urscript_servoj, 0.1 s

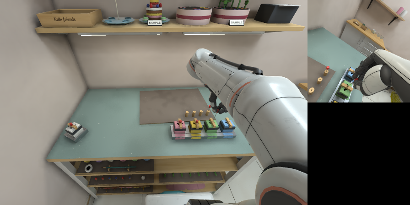R joints 4 -12 115 -69 90 71, 464 -174 185, 5 -7 -100, 0 -100 7, 2, tips 21 54 176, 34 77 178, 9 77 178, -14 61 79, -32 59 72. Torso joints 326. Base. Camera 25 153 621, 75 -3 -66, -3 -100 0
servoj([0.0659, -0.2152, 2.0157, -1.2001, 1.5719, 1.2442])
rq_move(252)
set_thumb([0.021, 0.054, 0.176])
set_index([0.034, 0.077, 0.178])
set_middle([0.009, 0.077, 0.178])
set_ring([-0.014, 0.061, 0.079])
set_little([-0.032, 0.059, 0.072])
set_torso([0.326])
set_base([0.000, 0.000, 0.0000])

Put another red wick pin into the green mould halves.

servoj([0.0657, -0.2127, 2.0189, -1.1985, 1.5674, 1.2500])
rq_move(254)
set_thumb([0.022, 0.060, 0.174])
set_index([0.033, 0.074, 0.177])
set_middle([0.009, 0.074, 0.177])
set_little([-0.031, 0.059, 0.073])
set_base([0.000, 0.000, -0.0002])
